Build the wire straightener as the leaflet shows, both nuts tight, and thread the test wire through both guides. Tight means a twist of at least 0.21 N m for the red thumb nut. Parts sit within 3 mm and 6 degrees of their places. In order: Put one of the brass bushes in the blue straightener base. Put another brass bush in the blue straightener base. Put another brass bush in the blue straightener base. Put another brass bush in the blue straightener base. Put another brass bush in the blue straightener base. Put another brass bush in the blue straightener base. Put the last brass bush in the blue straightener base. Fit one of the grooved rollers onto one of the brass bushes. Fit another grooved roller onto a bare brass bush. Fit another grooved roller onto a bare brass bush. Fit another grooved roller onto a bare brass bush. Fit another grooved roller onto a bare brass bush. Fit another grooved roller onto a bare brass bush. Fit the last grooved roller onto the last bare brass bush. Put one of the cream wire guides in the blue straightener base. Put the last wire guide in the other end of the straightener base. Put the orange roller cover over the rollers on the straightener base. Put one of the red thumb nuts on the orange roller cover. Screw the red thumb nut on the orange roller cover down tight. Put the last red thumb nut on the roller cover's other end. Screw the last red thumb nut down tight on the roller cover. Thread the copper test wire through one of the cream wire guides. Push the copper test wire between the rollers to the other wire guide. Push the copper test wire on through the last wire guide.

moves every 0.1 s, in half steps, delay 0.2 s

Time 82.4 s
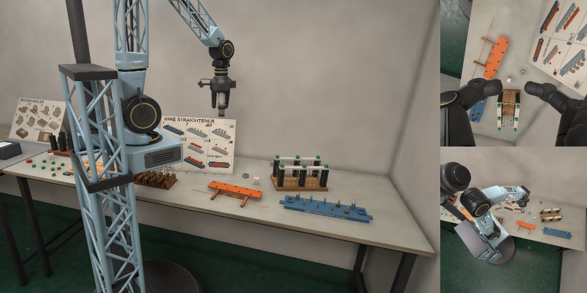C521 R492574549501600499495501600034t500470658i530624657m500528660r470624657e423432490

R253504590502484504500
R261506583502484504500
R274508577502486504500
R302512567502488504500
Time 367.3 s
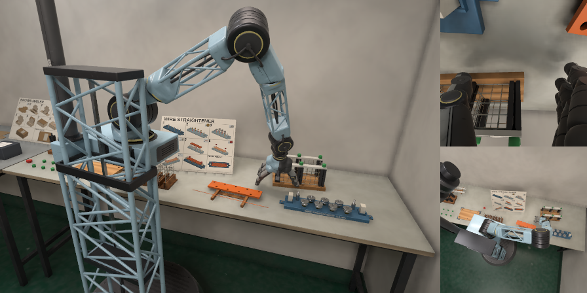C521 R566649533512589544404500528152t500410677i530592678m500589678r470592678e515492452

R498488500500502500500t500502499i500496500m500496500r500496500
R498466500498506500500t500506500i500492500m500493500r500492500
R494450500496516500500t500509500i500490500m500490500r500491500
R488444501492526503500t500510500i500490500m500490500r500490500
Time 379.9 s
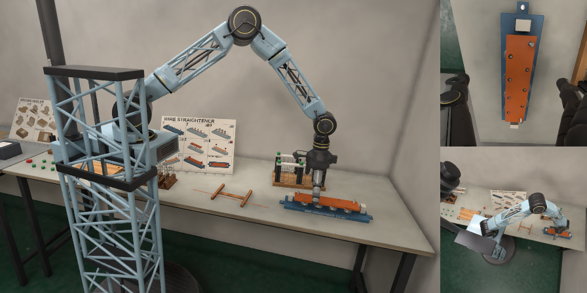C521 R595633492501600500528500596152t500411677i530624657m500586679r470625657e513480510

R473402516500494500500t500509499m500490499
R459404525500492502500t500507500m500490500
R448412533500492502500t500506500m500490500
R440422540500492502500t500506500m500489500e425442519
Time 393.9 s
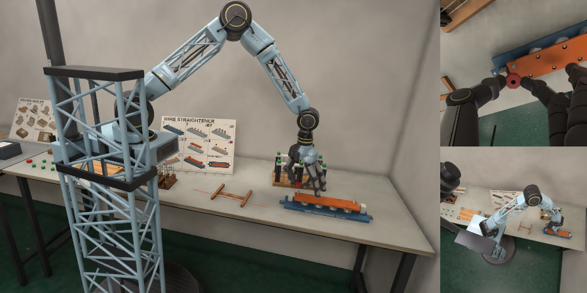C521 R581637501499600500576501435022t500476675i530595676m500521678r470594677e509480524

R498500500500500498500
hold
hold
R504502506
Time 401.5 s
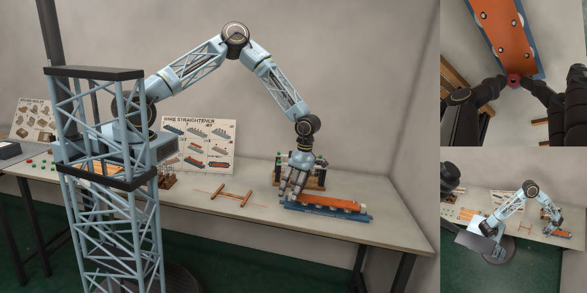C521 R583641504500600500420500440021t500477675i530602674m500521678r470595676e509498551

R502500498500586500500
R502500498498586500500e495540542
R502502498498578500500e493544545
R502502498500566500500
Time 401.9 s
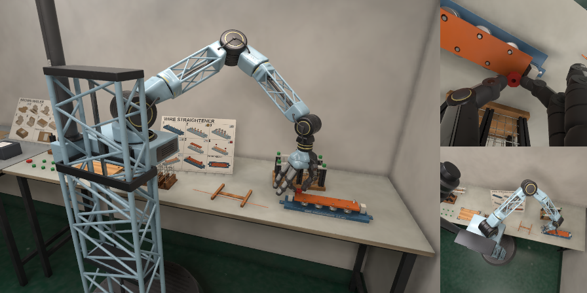C521 R583641504500600500400500502020t500478675i530602674m500521678r470594677e507505559

R500500496500544500500
R500502498500518500500
hold
hold
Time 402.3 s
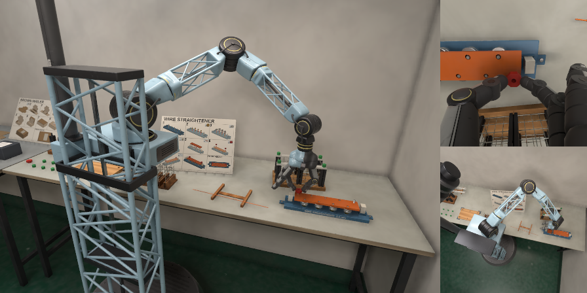C521 R583641504500600500407500536020t500478675i530602674m500521678r470594677e507509563

R500500498t500508497i500504497m500483494
R500498498t500502499i500501499m500495498
Rt500499500i500501500m500501500
hold
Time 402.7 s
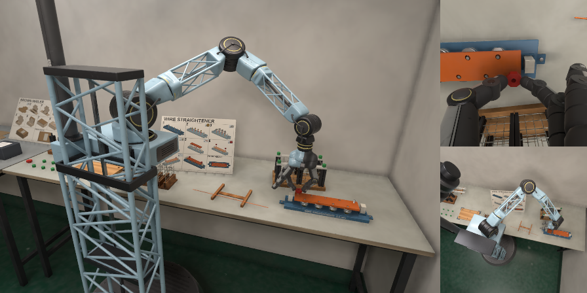C521 R583641504500600500407500536021t500478675i530600675m500522679r470594677e507509563

R500498498t500499500e500506504
R500498498500494500500t500498500m500500499
R498500500500464500500t500496500i500505497m500503499r500506497
R498500500500432500500t500495500i500511493m500505499r500515492
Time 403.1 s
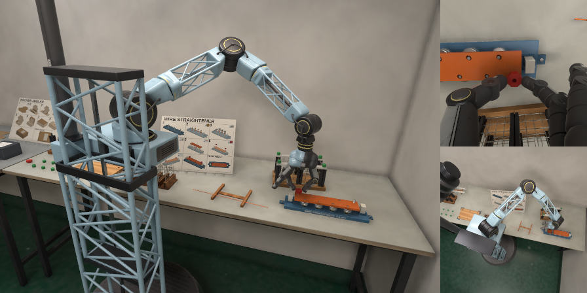C521 R583641504500600500406500534024t500476675i530602674m500524679r470594677e507509564

R500498500500416500500t500496501i500516489m500504500r500517491
R500498500498414500500m500502500r500516490
R500500498498414500500t500498500i500510492r500513490
R500500500500414500500i500508493r500509492e510446435
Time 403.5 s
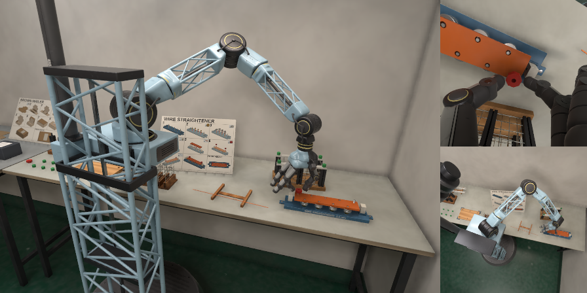C521 R583641504500600500403500477033t500472676i530615665m500528678r470612667e507503558

R500498500500414500500t500499500i500505496r500508493e513434415
R502496498500410500500i500505496
R498498502500408500500r500504497
R498500504500406500500
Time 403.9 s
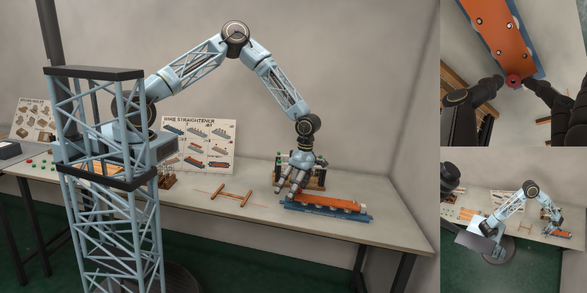C521 R583641503500600500439500421034t500471676i530622659m500528678r470623658e509492544

R500498500500406500500
R500498498500406500500
R500498500500404500500
R500500500500404500500
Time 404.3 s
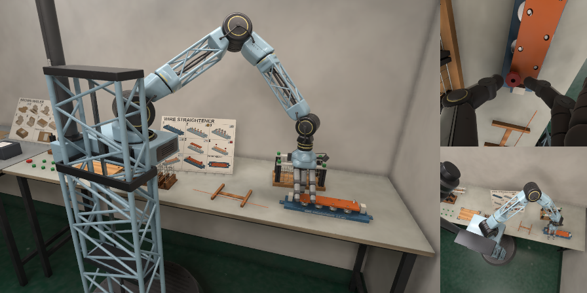C521 R583641504500600500507500400034t500471676i530623659m500528678r470625657e510486534

R500500500500404502500
R500500500500402500500
R498500500500400500500
R498498500500398500500
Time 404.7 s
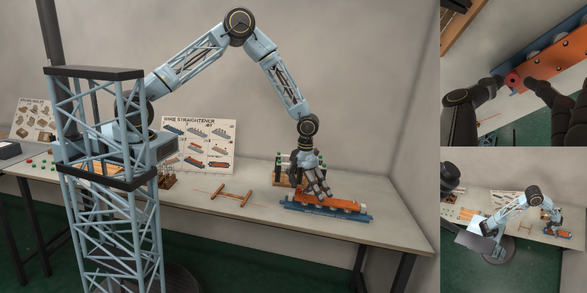C521 R583641504500600500573500432034t500471676i530623659m500528678r470625657e512483523

R500498500500396500500
R500500500500396500500
R498502500500402500500
R498502500500414502500
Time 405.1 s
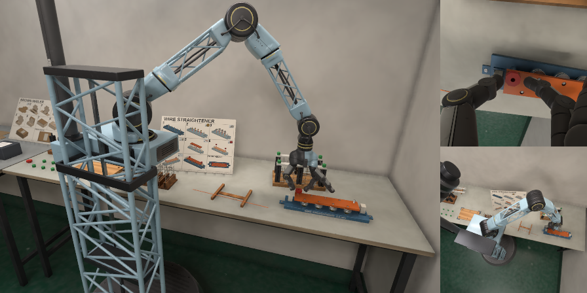C521 R583641504500600500600500495034t500471676i530623659m500528678r470625657e512480514

R500502500500448500500
hold
R500498500500500500500
R500498500
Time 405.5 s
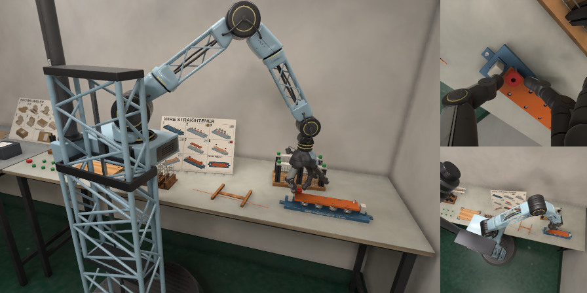C521 R583641504500600500589500545034t500471676i530623659m500528678r470625657e513479505

Rt500501500m500499500
Rt500504500m500496500
R498502500m500492500
Rt500504500m500496500
Rt500504500m500495500
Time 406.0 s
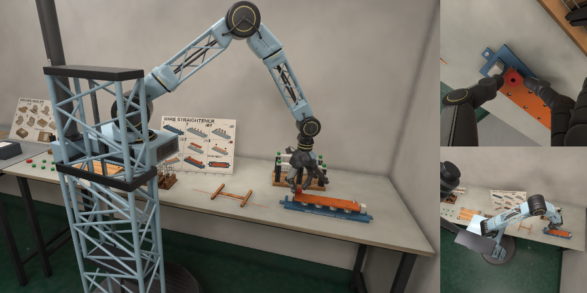C521 R583641504500600500589500545030t500472676i530623659m500526678r470625657e513479505

R500500500t500504500m500501500
R500500500500504500500t500501500m500498499
R500500500500532500500t500506498i500499500m500489496r500496503
R500500500500566500500t500511496i500496503m500481493r500493506
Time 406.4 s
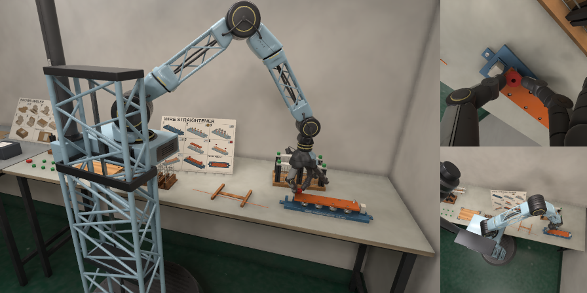C521 R583641504500600500590500543024t500476676i530623659m500523678r470625657e513480505

R500500500500590500500t500513495i500493506m500478492r500493506
R500500500500602500500t500514495i500494505r500492506
R500500500500606500500i500495503r500492506
R500500500500604500500t500510497m500487496r500492506
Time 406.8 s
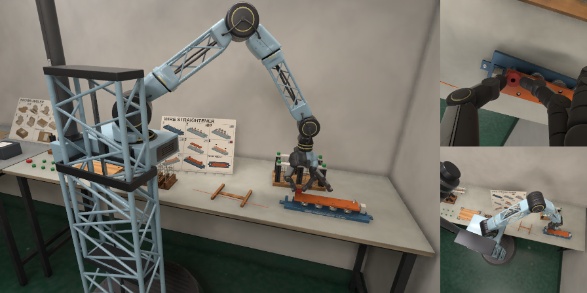C521 R583641504500600500598500482020t500476675i530614666m500520677r470617663e513481514

R500500500500602500500t500506498m500493498r500492505
R500500500500602500500t500504499i500498501m500495499r500496502
R500500500500602498500i500499500r500500499
R502502500500600498500i500502499r500504497
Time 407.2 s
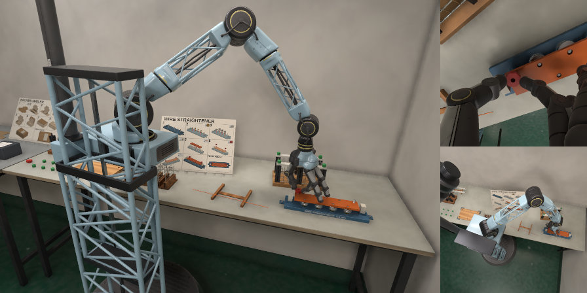C521 R583641504499600500556501417021t500476676i530609669m500521678r470607670e512484526

R502502500500598500500i500504498r500505497
R502502500500596500500i500503498
R502502500500594500500i500502499
R502500500500592500500
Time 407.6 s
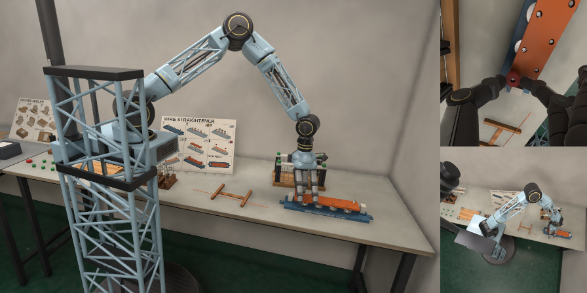C521 R583641504500600500483500401022t500476676i530612667m500521678r470612666e510488537

R502502500500592500500i500502499r500501499
R502502500498592500500i500504497
R500504500498592500500e493540555
R500504500500590500500e493542553
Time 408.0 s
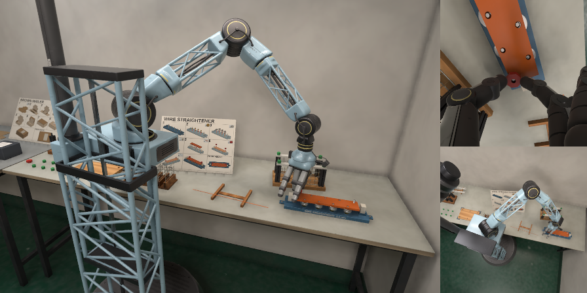C521 R583641504500600500423500436022t500477675i530615665m500522678r470613666e509494547

R500504500500586500500
R500504500500586500500e495542546
R500502500500584500500m500492497
R500504500500578500500e496536532
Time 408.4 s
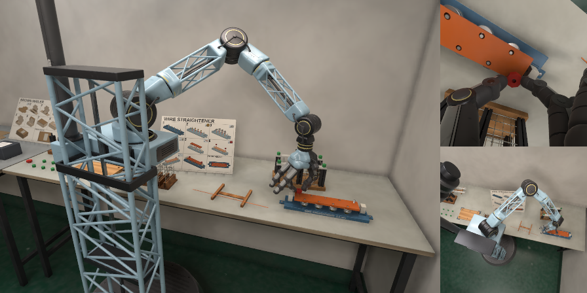C521 R583641504500600500400500499022t500477675i530618663m500522678r470614665e508503557

R500504498500548500500
R500502500500516500500t500502499
hold
hold
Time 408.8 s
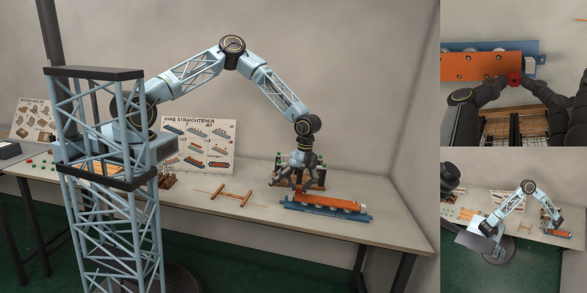C521 R583641504500600500407500536021t500478675i530618663m500522678r470614665e507507562

Rt500501500m500496499
Rt500500501m500500501
R500500500t500499500m500501500
hold
Rt500498499m500501499
R498500500500494500500t500498500
R498498500500462500500t500496500m500504500
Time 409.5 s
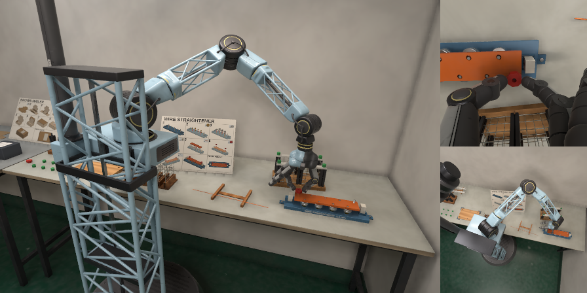C521 R583641504500600500407500536024t500477675i530618663m500524678r470614665e507507562

R500496498500430500500t500496500i500501499r500501499
R502496498500416500500t500496500i500503497m500502500r500505496
R500500500500412502500t500497501i500505496r500508494e507462457
R498500500500412500500i500505496r500507495e511440425
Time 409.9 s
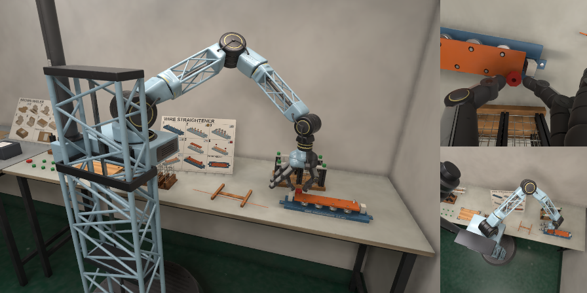C521 R583640504500600500400500509030t500474675i530618663m500527678r470614665e507504559

R500498498500412500500r500506496e509438419
R502496498500412500500t500499500i500505496
R500500504500410500500r500502498
R498500502500408500500i500503497
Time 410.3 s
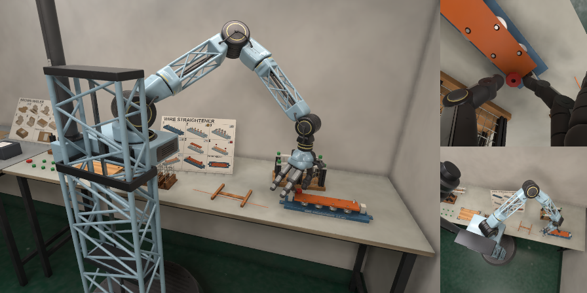C521 R583640503500600500422500438033t500471676i530621660m500527678r470623658e510491542

R500498498500406500500
R500498500500404500500i500503497
R500500502500402500500i500504496
R498500500500402500500
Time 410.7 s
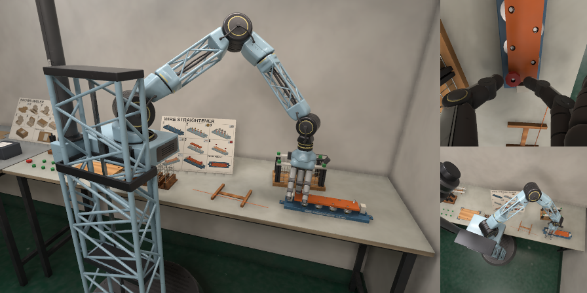C521 R583641504500600500482500402034t500470676i530622660m500527678r470624657e511486532

R498498498500402500500
R500498500500400500500
R500500500500398500500
R500500500500398500500
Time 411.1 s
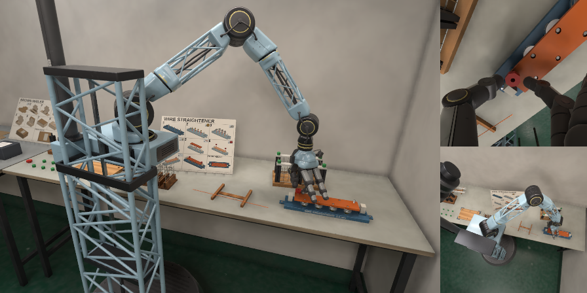C521 R583640504500600500555500416034t500470676i530622659m500527678r470625657e511482521

R498500500500398502500
R500500500500396500500
R500500500500394500500
R498500498500396500500
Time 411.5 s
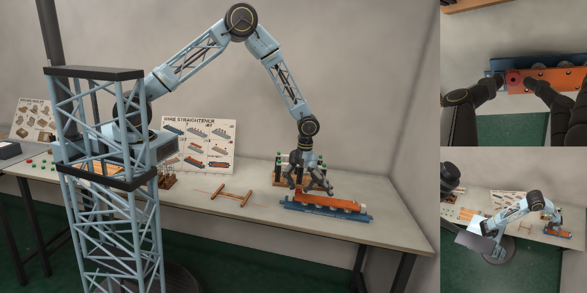C521 R583641504500600500598500481034t500470676i530622659m500527678r470625657e513480510

R500502500500404500500
R500502500500440500500
R500500500500480500500
hold
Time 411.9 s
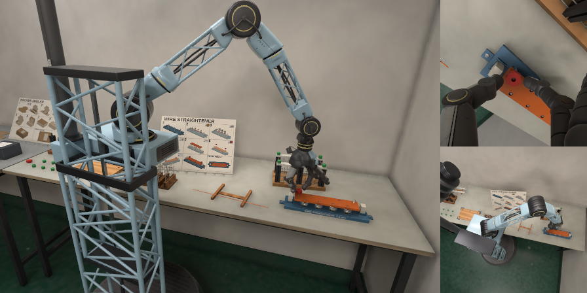C521 R583641504500600500588500547034t500470676i530622659m500527678r470625657e513479501

hold
R500502500t500501500i500503497m500499500
Rt500505500m500495500
hold
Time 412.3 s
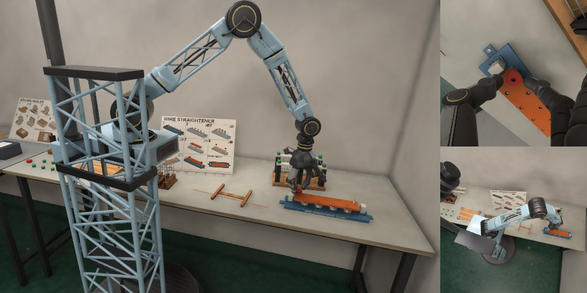C521 R583641504500600500583500555034t500470676i530622659m500527678r470625657e513479500

R498500500t500505500m500495500
Rt500505500m500495500
R500500500500506500500t500502500m500499500
R500500500500542502500t500504498i500502498m500492497r500498502
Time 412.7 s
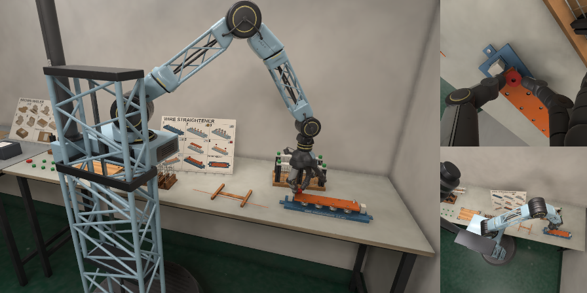C521 R583641504500600500584500555024t500476676i530621660m500523678r470625657e513479500

R500502500502580502500t500509496i500498501m500484493r500494505
R500502500500600500500t500513495i500495504m500478491r500493506
R500500500500606500500i500494505r500492506
R500500500500606500500t500510497i500496503m500485495r500492506
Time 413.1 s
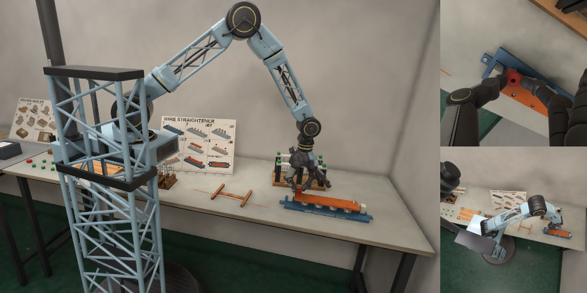C521 R583641504500600500600500507020t500477675i530615665m500520677r470620661e513480507

R500500500500604500500t500506498m500491497r500492506
R500500500500604500500t500503499i500502499m500496499r500492505
R500500500500604500500i500504497r500496502
R500500500498600500500i500504496r500501499
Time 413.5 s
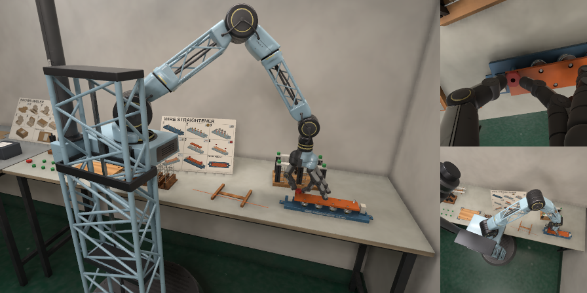C521 R583641504499600501574501432021t500476675i530612667m500520677r470610668e512482519

R500502500498598500500
R500502500500598498500i500505496r500504498
R502502500500598498500
R502502500500598500500r500502499
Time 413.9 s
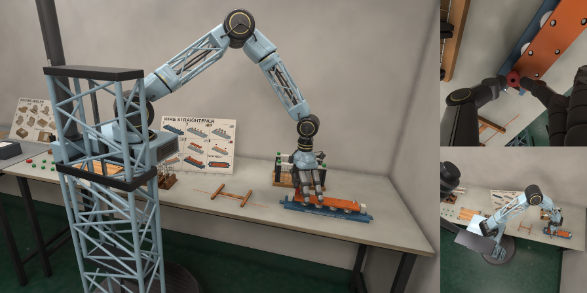C521 R583641504500600500516500401021t500476675i530612668m500521677r470611667e511485528

R502502500500596500500
R500500500500594500500
R500502500498590500500
R500502500498590500500
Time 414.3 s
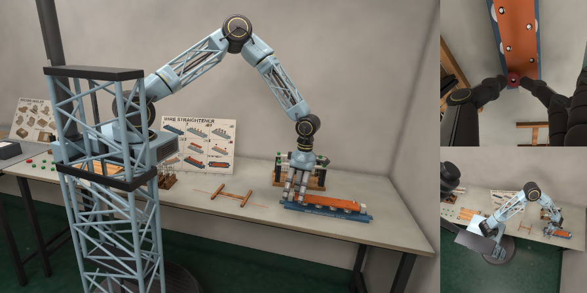C521 R583641504500600501437501422021t500477675i530615665m500521677r470613666e510491541

R500502500500590500500
R500504500500590500500m500494498e495536546
R500502500500588500500e494550559
R500502502500588500500
